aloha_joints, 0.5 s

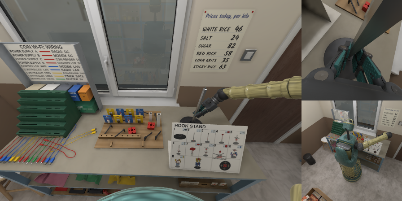R joints 119 48 26 89 -14 -57 -113, 741 -351 145, -13 64 -76, 98 21 1, 16. Torso joints 658. Base. Camera 136 0 772, 77 1 -63, 1 -100 0
[2.084, 0.845, 0.445, 1.551, -0.245, -0.987, -1.969, 0.14, 0.658, 0.000, 0.000, 0.000]

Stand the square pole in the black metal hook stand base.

[2.060, 0.844, 0.451, 1.542, -0.243, -0.980, -1.981, 0.00, 0.658, 0.000, 0.000, 0.000]
